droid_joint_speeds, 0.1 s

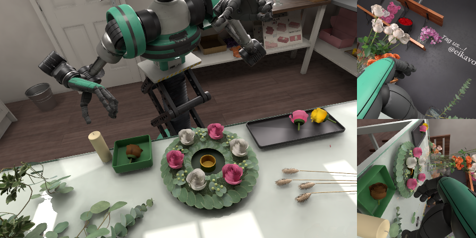R joints -32 31 75 137 100 -82 -86, 305 -435 1024, 64 -25 -72, 39 92 3, 65, tips 15 7 124, 21 87 125, 4 87 126, -13 86 122, -27 89 109. L joints 51 16 -38 134 -3 -67 106, 487 -40 1256, 54 -84 -9, -80 -47 -37, 96, tips 15 12 123, 21 -106 124, 4 -106 125, -13 -107 122, -28 -104 102. Torso joints 241. Camera 892 -459 1428, -68 34 -66, 54 83 -13

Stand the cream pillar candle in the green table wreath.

[-0.06, -0.10, 0.37, -0.13, 0.23, -0.32, -0.11, 0.33, 0.000, 0.000, 0.000, 0.000, 0.000, 0.000, 0.000, 0.000, 0.000, 0.000, 0.000, 0.000, 0.000, 0.000, 0.000, 0.01, 0.00, 0.00, -0.01, 0.01, 0.00, 0.00, 0.00, 0.000, 0.000, 0.000, 0.000, 0.000, 0.000, 0.000, 0.000, 0.000, 0.000, 0.000, 0.000, 0.000, 0.000, 0.000, -0.003]
